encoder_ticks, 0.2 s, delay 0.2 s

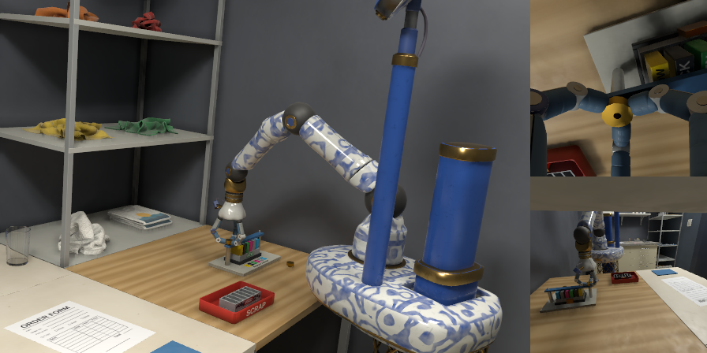R joints -24 52 -14 86 17 45 118, 574 137 88, 0 0 -100, -42 -91 0, 19, tips 0 -18 131, 13 10 131, -14 11 132. Torso joints 525. Base. Camera -920 1199 687, 77 -61 -19, -60 -79 10
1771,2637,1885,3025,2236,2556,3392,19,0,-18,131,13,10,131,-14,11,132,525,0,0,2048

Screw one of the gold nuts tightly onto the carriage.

1743,2641,1842,3027,2283,2561,3584,5,0,-10,126,3,4,125,-5,-1,124,524,0,0,2048
